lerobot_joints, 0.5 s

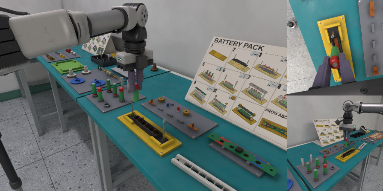R joints 72 103 -83 110 -76 92 -67, 682 -120 142, -1 -1 -100, 96 29 -1, 17. Torso joints 586. Base. Camera 506 -689 409, 30 84 -45, 94 -34 -1
{"j1.pos": 71.5, "j2.pos": 102.9, "j3.pos": -83.1, "j4.pos": 110.0, "j5.pos": -75.6, "j6.pos": 92.4, "j7.pos": -67.5, "grip.pos": 16, "t1.pos": 585.9, "forward.pos": 0.0, "left.pos": 0.0, "turn_left.pos": 0.0}

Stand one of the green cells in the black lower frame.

{"j1.pos": 71.4, "j2.pos": 99.2, "j3.pos": -88.7, "j4.pos": 112.2, "j5.pos": -81.3, "j6.pos": 88.2, "j7.pos": -66.3, "grip.pos": 11, "t1.pos": 586.0, "forward.pos": 0.0, "left.pos": 0.0, "turn_left.pos": 0.0}
